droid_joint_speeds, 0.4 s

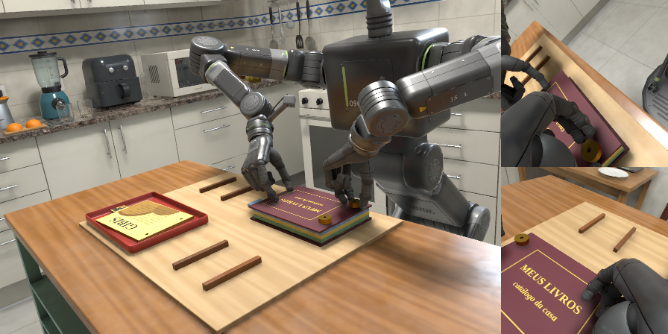R joints 114 35 -123 122 -136 33 -71, 431 -2 56, -13 45 -88, 96 28 0, 31, tips 17 15 124, 16 79 125, 6 44 72, -10 40 64, -21 39 58. L joints 116 54 -120 109 133 -56 -69, 393 170 61, 0 1 -100, 25 97 1, 30, tips 15 -24 124, 24 -70 125, 6 -70 125, -10 -41 65, -22 -40 58. Torso joints 239. Base. Camera 1058 671 395, -61 -74 -29, -75 65 -12

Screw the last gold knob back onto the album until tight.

[0.00, 0.00, 0.00, 0.00, 0.00, 0.00, 0.00, 0.67, 0.000, 0.000, 0.000, 0.000, 0.000, 0.000, 0.000, 0.000, 0.000, 0.000, 0.000, 0.000, 0.000, 0.000, 0.000, 0.59, 0.13, -0.67, 0.54, -0.89, 0.91, 1.89, 0.68, 0.000, 0.000, 0.000, 0.000, 0.000, 0.000, 0.000, 0.000, 0.000, 0.000, 0.003, 0.001, 0.002, 0.000, 0.002, 0.000, 0.000, 0.000, 0.000]
